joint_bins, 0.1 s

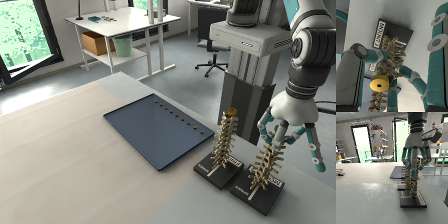R joints -51 55 62 0 62 73, 499 539 221, 0 1 -100, 93 -38 0, 34, tips 0 -27 145, 99 -32 141, 12 19 144, -14 22 145, -95 -31 142. Torso joints 887. Base. Camera 974 721 626, -45 -68 -59, -83 56 -2

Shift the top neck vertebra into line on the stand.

128 127 129 128 127 130 22 128 129 128 128 128 128 128 127 128 131 129 128 128 128 128 128 128 128 128
